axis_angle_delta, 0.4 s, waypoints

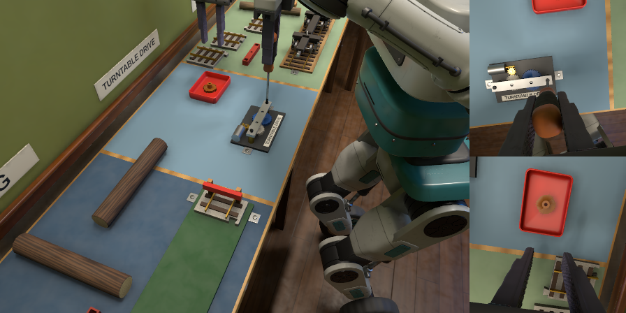R 499 -320 930, 0 0 -100, 92 -39 0, 40. L 352 -127 990, 0 0 -100, -38 -92 0, 29. Base. Camera 450 640 1455, -1 -68 -73, -100 3 -2

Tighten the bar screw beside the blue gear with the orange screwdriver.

right position: 0.0 0.0 -0.1; rotation: 0.98 0.10 -0.18 0.3
left position: -0.1 0.0 -0.4; rotation: 0.00 0.00 -1.00 54.5; gripper: 0.0
base: 0.0 0.0 0.0
